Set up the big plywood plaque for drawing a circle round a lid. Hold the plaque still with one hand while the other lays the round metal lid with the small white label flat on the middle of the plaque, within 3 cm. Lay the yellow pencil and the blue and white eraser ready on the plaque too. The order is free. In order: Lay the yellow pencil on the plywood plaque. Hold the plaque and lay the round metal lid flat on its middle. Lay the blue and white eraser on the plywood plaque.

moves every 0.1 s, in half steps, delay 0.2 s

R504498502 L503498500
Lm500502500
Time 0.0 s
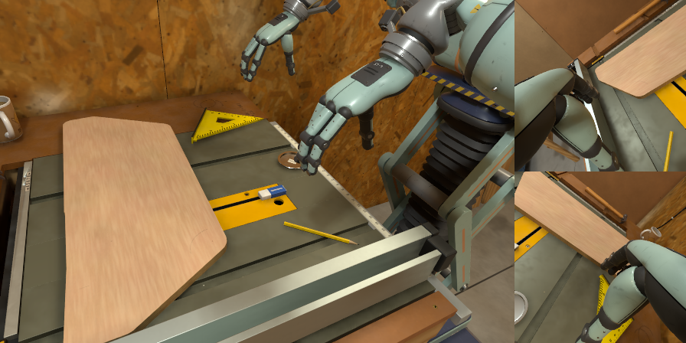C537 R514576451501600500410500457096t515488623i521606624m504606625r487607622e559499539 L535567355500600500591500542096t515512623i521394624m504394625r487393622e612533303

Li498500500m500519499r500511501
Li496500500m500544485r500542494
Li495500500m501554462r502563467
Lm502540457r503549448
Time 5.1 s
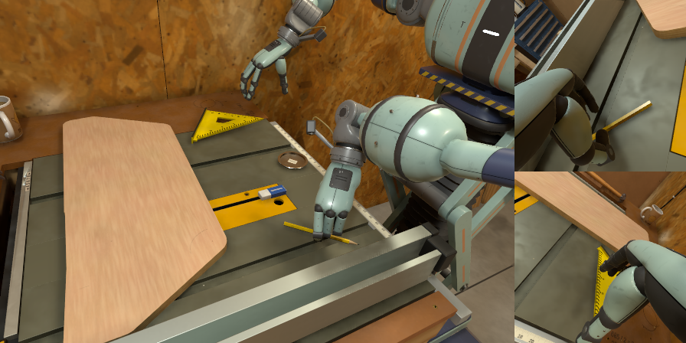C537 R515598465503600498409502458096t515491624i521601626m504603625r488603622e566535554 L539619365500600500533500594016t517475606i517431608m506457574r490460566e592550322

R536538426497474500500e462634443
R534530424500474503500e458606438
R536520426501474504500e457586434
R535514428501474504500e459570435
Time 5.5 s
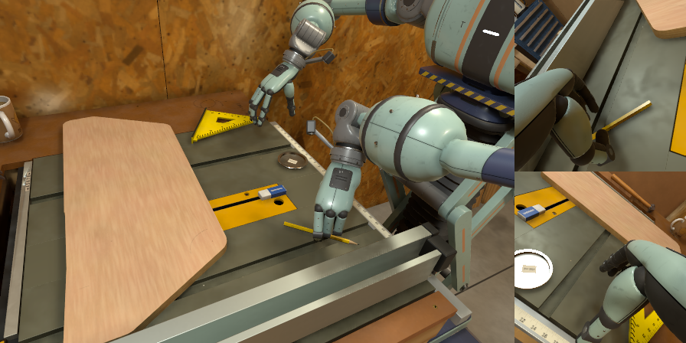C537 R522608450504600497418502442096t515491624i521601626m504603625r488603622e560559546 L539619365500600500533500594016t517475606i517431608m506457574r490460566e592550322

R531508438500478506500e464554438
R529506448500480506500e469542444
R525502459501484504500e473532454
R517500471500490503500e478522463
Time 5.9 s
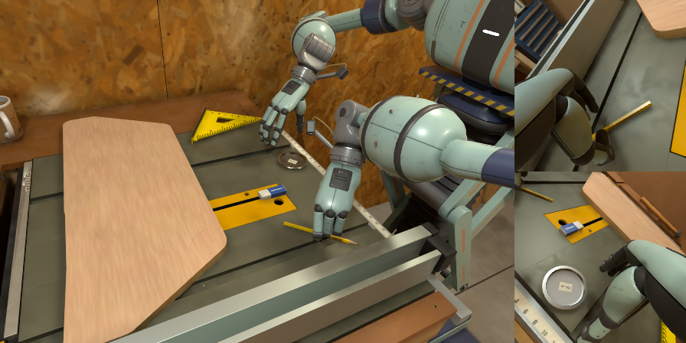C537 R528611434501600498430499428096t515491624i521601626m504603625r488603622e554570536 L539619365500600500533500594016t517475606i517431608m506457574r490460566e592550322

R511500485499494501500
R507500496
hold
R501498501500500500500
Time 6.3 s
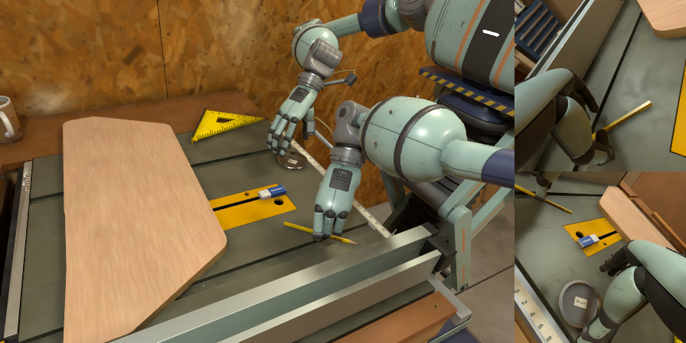C537 R531611429499600499436498423096t515491624i521601626m504603625r488603622e552572532 L539619365500600500533500594016t517475606i517431608m506457574r490460566e592550322

hold
R503502500
R504514499 L504506502500502500500
R506526495 L508516503500504500500
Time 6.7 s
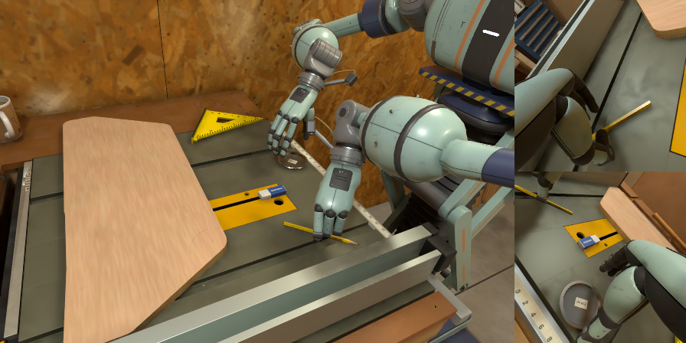C537 R531611429499600499436498423096t515491624i521601626m504603625r488603622e551572532 L539619365500600500533500594016t517475606i517431608m506457574r490460566e592550322

R506532495 L508518503500506500500
R506530498501500501500 L505516503500506500500
R504524499 L504514502500504500500
R503518500 L504512502
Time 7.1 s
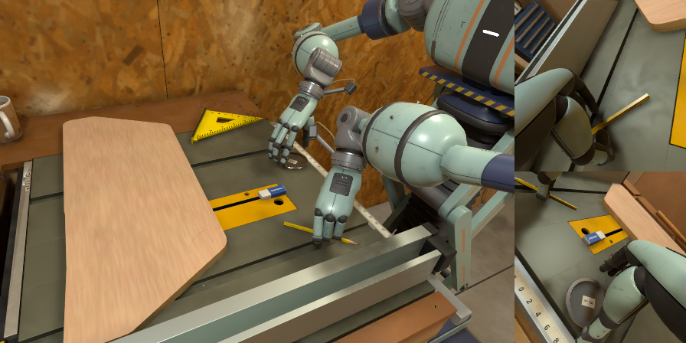C537 R532617428499600499436498423096t515491624i521601626m504603625r488603622e553575531 L540623366500600500537500593016t517475606i517431608m506457574r490460566e593552322

R501510501
R500504500 L503502503
R494500490 Lt500500501
R484496479 L503502500
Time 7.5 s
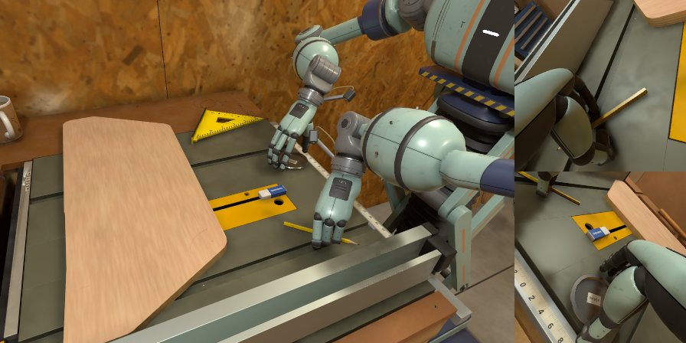C537 R532620427499600499436498423096t515491624i521601626m504603625r488603622e553577531 L540625366500600500538500593016t517475606i517431608m506457574r490460566e593553322

R479496473499500501500
R479498473496500504500
R487500482496500504500
R498500494496500504500 L503500500t501501501
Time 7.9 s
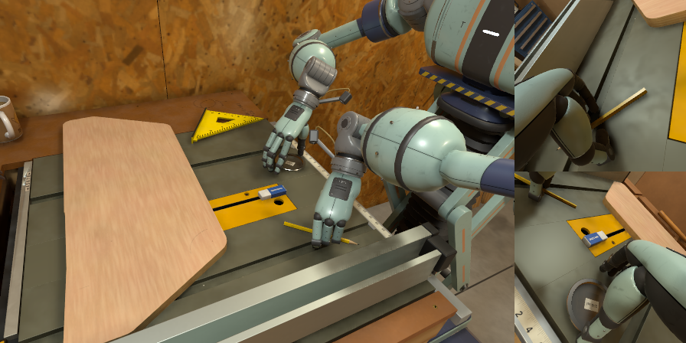C537 R527620422498600498436497423096t515491624i521601626m504603625r488603622e551580526 L540625366500600500538500593016t517475606i517431608m506457574r490460566e593553322

R507500507
R515502516
R513504515
hold
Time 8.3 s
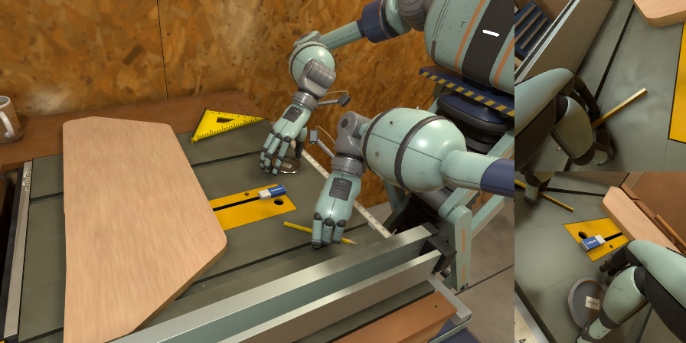C537 R528620422496600496436494423096t515491624i521601626m504603625r488603622e552579527 L540624366500600501538500593016t517475606i517431608m506457574r490460566e593553322

R501504501
R501504501
Rt500498500
hold
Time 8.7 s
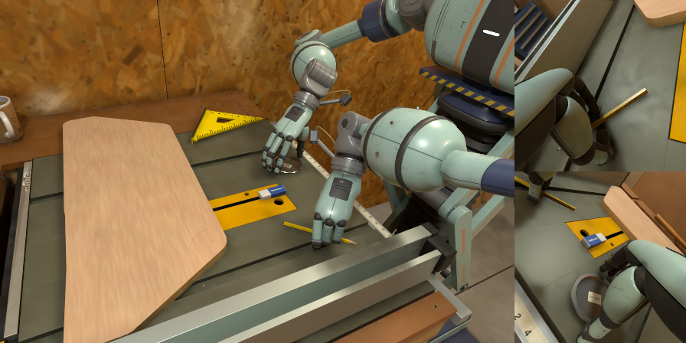C537 R528620423496600496436494423095t515492624i521601626m504603625r488603622e553579528 L540624366500600500538500593016t517475606i517431608m506457574r490460566e593553322

Rt500501500m500499500r500499500 Lt500499501i500501500
Rt500504500i500498500m500495500r500495500 Lt501495500i501505500
Rt500508500i500494500m500492500r500492500
Rt500510500i500492499m500490500r500490500 Lt500496500i500505500
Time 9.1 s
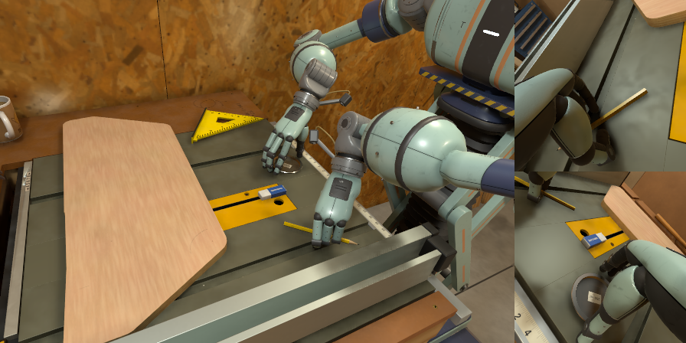C537 R528620423496600496436494423093t515493624i521600626m504601625r488601622e553579528 L540624366500600501538500593015t517474606i517433608m506457574r490460566e593553322

R501502501i500494499m500489500r500490500 Li499500500
R500502500t500512500i500494499m500489500r500490500 Lt500499500
R500502500t500513501i500492500m500489500r500490500 Lt500498500i500499499m500500501
Rt500510501i500490500m500495500r500495500 Lt500497501
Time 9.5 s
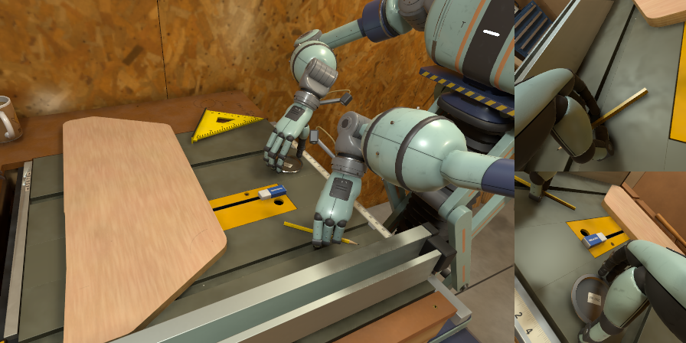C537 R528620423496600496436495423075t515499624i521591626m504588625r488588622e553579528 L540625366500600500538500593009t517470606i517434608m506457574r490460566e593553322

R503500500t500506501i500499500m500499500r500497500 Lt500497501
Rt501515501i500497500m500498500 L503502500t500497500
R501502501t501523500i500492500m500495499 Lt500498500
Rt502525499i500489500m500492499 L503500500
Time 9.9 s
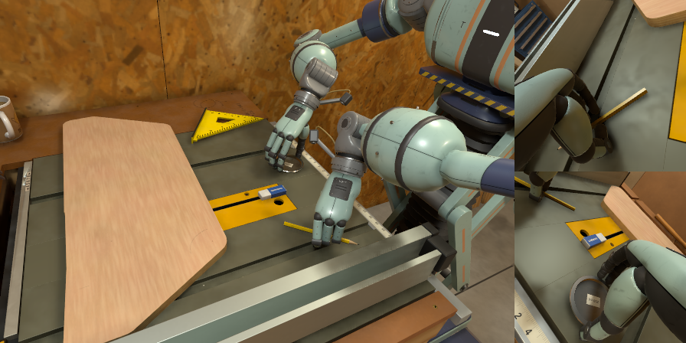C537 R529620423496600496436494423071t515501624i521587625m504586626r488582622e553579528 L540625366500600500538500593007t517467606i517434607m506457575r490460566e593553322

Rt501520499
Rt501521499i500489500m500490499r500498500 L501502501t500499500
R500502500t500521498
Lt500499501
hold
